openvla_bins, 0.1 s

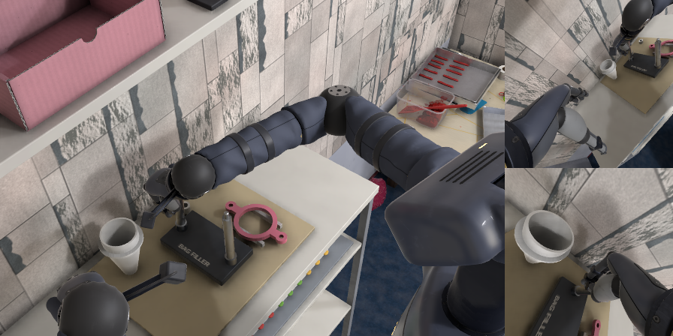R -163 87 1215, 13 58 81, -76 -47 45, 0, tips 14 47 121, 22 49 125, 4 53 125, -13 48 122, -28 49 109. L -205 221 847, 3 68 73, 54 60 -58, 96, tips 15 12 123, 21 -106 124, 4 -106 125, -13 -107 122, -28 -104 102. Camera 1032, -3 -68 -73

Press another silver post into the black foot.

127 127 126 128 128 128 0 128 130 128 128 128 128 128 128 128 128 128 128 128 128 128 128 128 128 128 128 128 255 128 128 128 128 128 128 128 128 128 128 128 128 128 128 128
